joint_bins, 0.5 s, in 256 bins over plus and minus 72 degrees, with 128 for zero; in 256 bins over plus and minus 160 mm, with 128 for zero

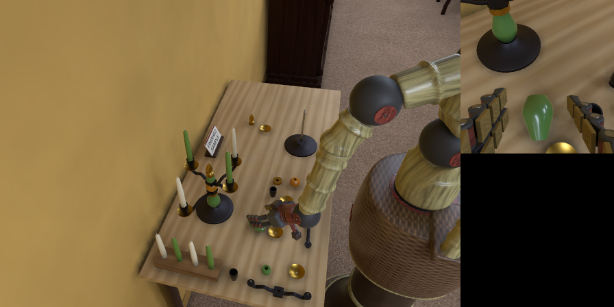R joints -27 2 94 74 -114 40 166, 507 60 109, 61 -34 -71, -48 -88 1, 73. Torso joints 416. Base. Camera 291 799 1177, 28 -66 -70, -94 -35 -5

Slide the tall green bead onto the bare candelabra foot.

131 135 125 126 120 129 133 141 130 128 128 128
